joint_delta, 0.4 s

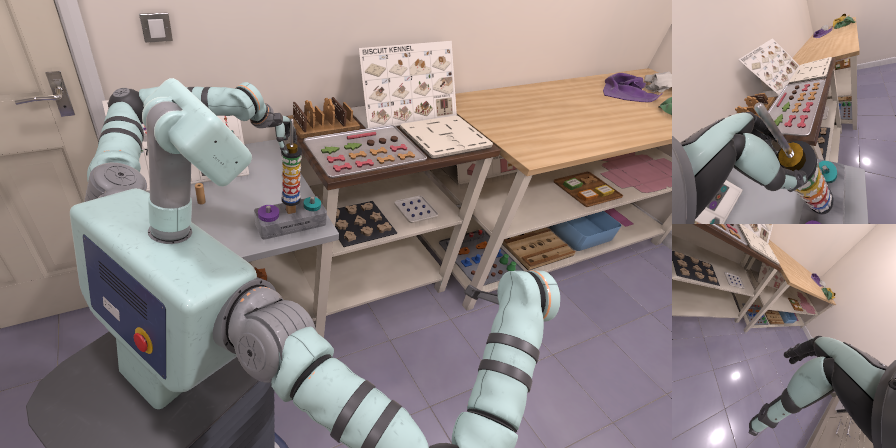R joints -10 84 41 109 110 -89 39, 430 -499 267, 0 0 -100, 100 0 0, 81, tips 13 -10 103, 18 89 104, 3 90 105. L joints 85 77 -57 113 89 -82 110, 577 207 289, 13 -34 -93, -95 -31 -2, 27, tips 13 -12 105, 12 -67 105, 6 -37 62. Torso joints 189. Base. Camera -212 -526 942, 62 43 -65, 62 -78 8

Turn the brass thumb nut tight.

R500500501500500500500500t500500500i500500500 L515492487506494458570499t500500500m500500500 B500500500
